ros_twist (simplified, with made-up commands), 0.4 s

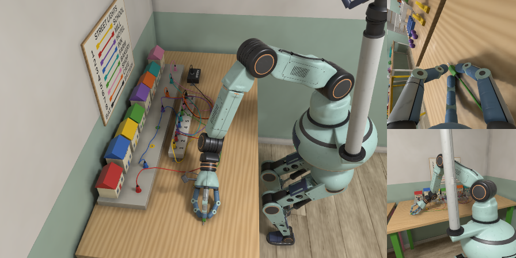R 396 456 779, -1 82 -58, 2 -57 -82, 18, tips 0 -16 147, 16 8 147, -15 8 147. Base. Camera 331 1077 1790, 11 -71 -69, -99 -13 -2

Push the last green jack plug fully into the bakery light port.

twist: {linear: {x: -0.001, y: -0.004, z: -0.004}, angular: {x: 0.00, y: 0.00, z: 0.00}}
gripper: {position: 0.000}
thumb: {thumb_x: 0.000, thumb_y: 0.019, thumb_z: -0.005}
index: {index_x: -0.020, index_y: -0.013, index_z: -0.006}
middle: {middle_x: 0.019, middle_y: -0.012, middle_z: -0.007}
cmd_vel: {linear: {x: 0.000, y: 0.000}, angular: {z: 0.000}}
